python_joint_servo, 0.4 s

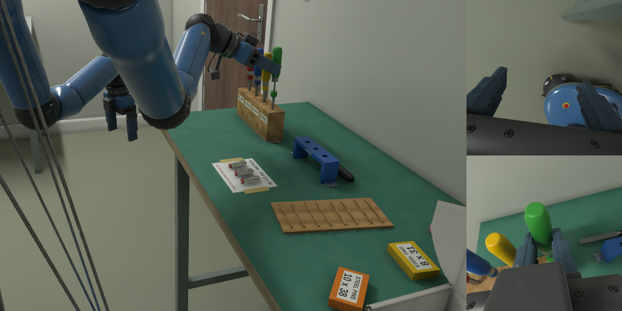R joints -35 36 77 -55 -80 58, 703 1 1022, 77 -44 -45, -50 -87 0, 24. L joints 23 9 96 1 -103 159, 469 376 776, 4 0 -100, 2 -100 0, 94. Torso joints 640. Base. Camera -262 -765 1347, 66 61 -43, 70 -72 5
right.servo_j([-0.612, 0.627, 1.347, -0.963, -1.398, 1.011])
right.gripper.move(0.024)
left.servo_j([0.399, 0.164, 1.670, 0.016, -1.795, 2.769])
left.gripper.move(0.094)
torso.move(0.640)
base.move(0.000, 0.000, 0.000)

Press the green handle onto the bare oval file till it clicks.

right.servo_j([-0.611, 0.603, 1.288, -0.973, -1.353, 1.077])
right.gripper.move(0.000)
